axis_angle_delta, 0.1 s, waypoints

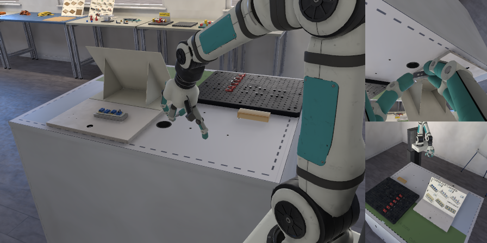R 544 -174 196, 46 -17 -87, 89 7 46, 147, tips 0 -118 127, 9 -4 147, 6 7 147, -69 95 130, -23 -7 146. Base. Camera -57 478 624, 59 -67 -45, -76 -64 -4

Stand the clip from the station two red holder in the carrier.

position: 0.2 0.2 -0.1; rotation: 0.11 0.99 -0.01 0.9; gripper: 14.5; thumb: 0.0 0.0 0.0; index: -0.3 0.2 -0.2; middle: -0.1 -0.2 -0.2; ring: 0.0 0.0 -0.1; little: 0.4 0.1 -0.2
base: 1.7 0.8 -0.5
